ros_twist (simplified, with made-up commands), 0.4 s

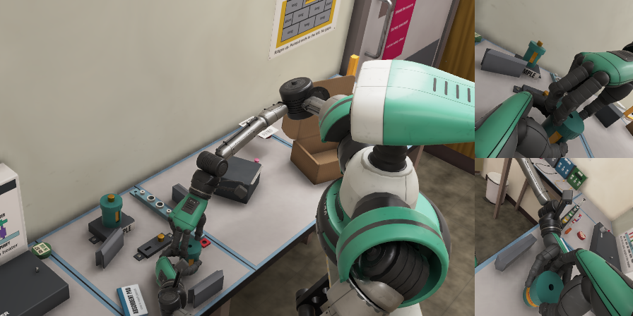R 390 -153 80, -1 -1 -100, 52 86 -1, 48, tips 15 13 124, 24 76 125, 6 77 125, -10 43 56, -22 42 51. L 391 -151 38, -54 -78 -31, -82 57 1, 44, tips 15 -17 124, 24 -75 126, 7 -76 125, -10 -43 56, -22 -42 51. Base. Camera 345 1024 1220, -3 -81 -58, -100 -3 9

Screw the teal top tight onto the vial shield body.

right_twist: {linear: {x: 0.004, y: -0.001, z: -0.001}, angular: {x: 0.00, y: -0.01, z: -1.81}}
right_gripper: {position: 0.034}
right_thumb: {thumb_x: 0.000, thumb_y: 0.000, thumb_z: 0.000}
right_index: {index_x: 0.000, index_y: 0.000, index_z: 0.000}
right_middle: {middle_x: 0.000, middle_y: 0.000, middle_z: 0.000}
right_ring: {ring_x: 0.000, ring_y: 0.000, ring_z: 0.000}
right_little: {little_x: 0.000, little_y: 0.000, little_z: 0.000}
left_twist: {linear: {x: 0.000, y: 0.000, z: 0.000}, angular: {x: 0.00, y: 0.00, z: 0.00}}
left_gripper: {position: 0.029}
left_thumb: {thumb_x: 0.000, thumb_y: 0.000, thumb_z: 0.000}
left_index: {index_x: 0.000, index_y: 0.000, index_z: 0.000}
left_middle: {middle_x: 0.000, middle_y: 0.000, middle_z: 0.000}
left_ring: {ring_x: 0.000, ring_y: 0.000, ring_z: 0.000}
left_little: {little_x: 0.000, little_y: 0.000, little_z: 0.000}
cmd_vel: {linear: {x: 0.000, y: 0.000}, angular: {z: 0.000}}
